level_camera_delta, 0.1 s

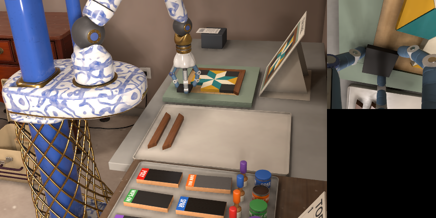R 41 754 1624, 1 100 0, 86 0 -51, 62, tips 0 -38 147, 34 20 147, -34 20 147. Base. Camera 1594, -3 46 88, 100 7 0

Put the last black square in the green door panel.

R500500500500500500502t500498500i501500500m499500500 B500500500
